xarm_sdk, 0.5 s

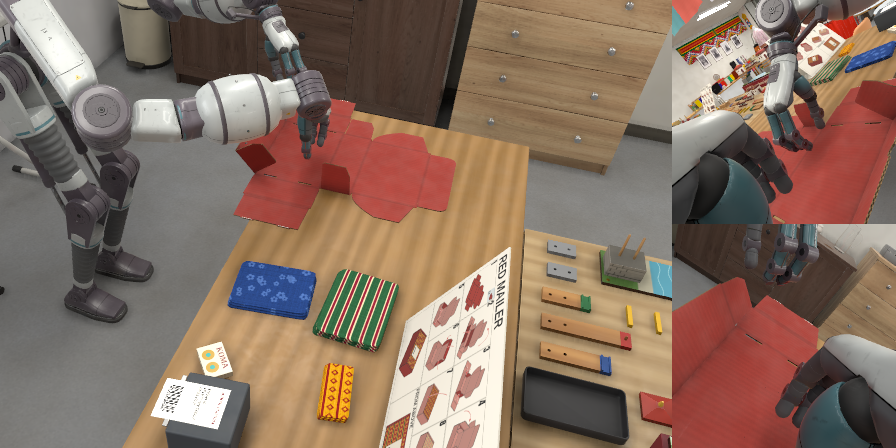R 733 -38 62, 0 1 -100, 3 100 1, 43, tips 21 26 153, 30 89 155, 6 90 154. L 604 146 125, 22 -16 -96, -75 61 -27, 44, tips 22 -26 153, 30 -89 154, 6 -90 154. Base. Camera 1075 -1407 1050, -14 73 -66, 97 25 8
right.set_servo_cartesian([732.6, -37.8, 61.9, 179.7, -0.1, 178.4])
right.set_gripper_position(308)
right.move_thumb(21.3, 26.1, 153.1)
right.move_index(29.7, 89.5, 154.7)
right.move_middle(6.0, 89.7, 154.4)
left.set_servo_cartesian([603.7, 146.3, 125.0, -164.2, 0.7, -129.1])
left.set_gripper_position(312)
left.move_thumb(21.5, -25.7, 153.2)
left.move_index(30.0, -89.4, 154.5)
left.move_middle(6.0, -90.3, 154.2)
base.move(0.0, 0.0, 0.0)

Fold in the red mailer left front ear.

right.set_servo_cartesian([731.7, -35.2, 23.9, 179.7, -0.2, 178.4])
right.move_thumb(21.2, 25.7, 152.9)
right.move_index(29.7, 89.6, 154.7)
right.move_middle(6.0, 89.6, 154.3)
left.set_servo_cartesian([559.8, 183.3, 90.6, -158.5, -0.6, -110.3])
left.move_thumb(21.7, -25.6, 153.2)
left.move_middle(6.0, -89.9, 154.1)
base.move(-0.2, 0.0, 0.0)
